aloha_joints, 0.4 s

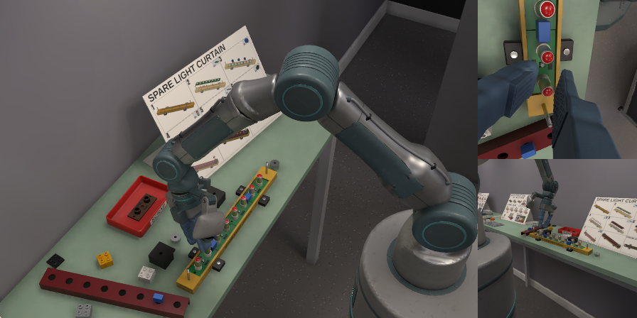R joints -11 42 98 10 55 -66, 526 130 85, -28 9 -96, -90 33 29, 21. Torso joints 245. Base. Camera 75 899 1276, 30 -64 -71, -91 -42 0
[-0.189, 0.736, 1.706, 0.170, 0.968, -1.148, 0.23, 0.245, 0.000, 0.000, 0.000]

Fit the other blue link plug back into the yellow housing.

[-0.294, 0.750, 1.665, 0.364, 0.852, -0.554, 0.23, 0.245, 0.000, 0.000, 0.000]
